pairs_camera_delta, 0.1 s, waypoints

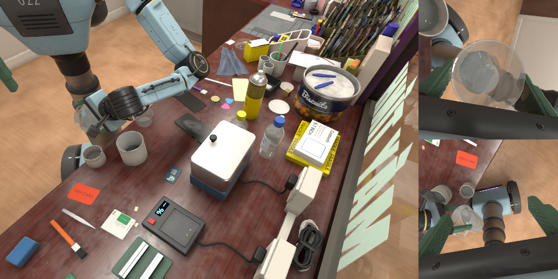R -454 -100 457, -5 63 78, -97 15 -18, 110. L -368 -68 728, -75 12 65, -47 -78 -40, 90. Camera 677, 5 -63 -78

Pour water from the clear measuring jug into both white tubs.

R: position x=+0 y=+0 z=+0 rotation rx=-0.1 ry=+0.0 rz=+0.0 | L: position x=+40 y=-48 z=+34 rotation rx=+1.8 ry=-1.0 rz=+0.9 grip=-10
